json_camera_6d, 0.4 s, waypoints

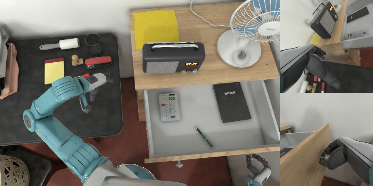R 517 297 949, -6 -54 84, 100 -8 2, 17, tips 18 31 123, 22 58 123, 5 68 125. L -163 -16 878, 1 33 95, -64 73 -25, 93, tips 15 12 123, 19 -106 124, 4 -86 123. Camera 1059, -1 -33 -95
{"right": {"position": [0.517, 0.297, 0.949], "rotation": [-0.058, -0.835, -0.547, 0.996, -0.084, 0.022], "gripper": 0.017, "thumb": [0.018, 0.031, 0.123], "index": [0.022, 0.058, 0.123], "middle": [0.005, 0.068, 0.125]}, "left": {"position": [-0.163, -0.016, 0.878], "rotation": [0.767, 0.605, -0.214, -0.641, 0.726, -0.247], "gripper": 0.093, "thumb": [0.015, 0.012, 0.123], "index": [0.019, -0.106, 0.124], "middle": [0.004, -0.086, 0.123]}}

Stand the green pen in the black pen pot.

{"right": {"position": [0.520, 0.302, 0.948], "rotation": [-0.059, -0.835, -0.547, 0.996, -0.082, 0.019], "gripper": 0.003, "thumb": [0.015, 0.063, 0.109], "index": [0.020, 0.046, 0.119], "middle": [0.005, 0.050, 0.118]}, "left": {"position": [-0.162, -0.015, 0.878], "rotation": [0.767, 0.605, -0.214, -0.642, 0.726, -0.247], "gripper": 0.072, "thumb": [0.015, 0.012, 0.123], "index": [0.016, -0.106, 0.124], "middle": [0.006, -0.043, 0.075]}}
